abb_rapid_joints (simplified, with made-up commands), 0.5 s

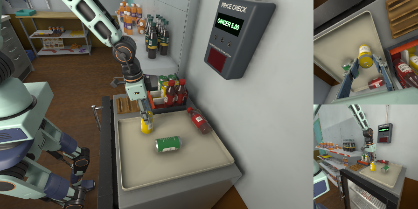R joints 7 23 -3 118 3 25 -2, 512 -78 104, 24 -4 -97, 16 99 0, 50. Torso joints 415. Base. Camera 421 -515 536, 22 74 -64, 97 -25 5
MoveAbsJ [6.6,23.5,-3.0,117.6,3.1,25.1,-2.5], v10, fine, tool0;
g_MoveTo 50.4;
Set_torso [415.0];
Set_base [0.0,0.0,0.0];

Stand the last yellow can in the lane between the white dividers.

MoveAbsJ [2.1,18.8,-2.3,114.5,1.2,32.9,0.0], v150, fine, tool0;
g_MoveTo 49.1;
Set_base [-0.1,0.0,0.0];
